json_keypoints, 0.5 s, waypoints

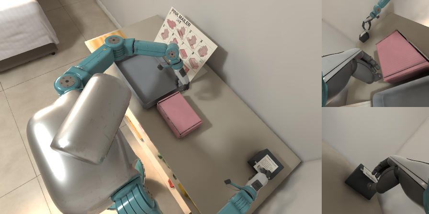R 635 -493 883, 70 -2 -72, 72 -2 70, 28, tips 15 25 124, 21 68 125, 4 68 125. L 577 105 941, 0 0 -100, -22 98 0, 12, tips 15 -33 124, 21 -60 126, 4 -60 125. Base. Camera 112 -237 1767, 33 32 -89, 81 -58 9
{"right": {"points": [551.9, -490.4, 969.1, 618.0, -492.1, 866.1, 652.7, -492.9, 899.7], "thumb": [15.2, 25.0, 124.0], "index": [21.0, 68.3, 125.2], "middle": [4.0, 68.4, 125.0]}, "left": {"points": [577.8, 104.9, 1060.8, 573.7, 120.8, 940.8, 580.7, 89.1, 940.8], "thumb": [15.2, -32.9, 124.3], "index": [20.9, -60.3, 125.5], "middle": [3.9, -60.3, 125.0]}, "base": [0.0, 0.0, 0.000]}

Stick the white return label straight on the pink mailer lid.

{"right": {"points": [563.6, -491.2, 968.8, 631.2, -493.1, 867.2, 662.9, -493.8, 897.9], "thumb": [15.2, 28.0, 124.0], "index": [21.0, 64.8, 125.2], "middle": [4.0, 65.4, 125.0]}, "left": {"points": [577.5, 104.2, 1060.8, 573.1, 119.7, 940.8, 580.1, 88.4, 940.8], "thumb": [15.4, -33.0, 123.8], "index": [20.9, -60.6, 124.9], "middle": [3.8, -60.2, 124.9]}, "base": [0.0, 0.5, 0.000]}
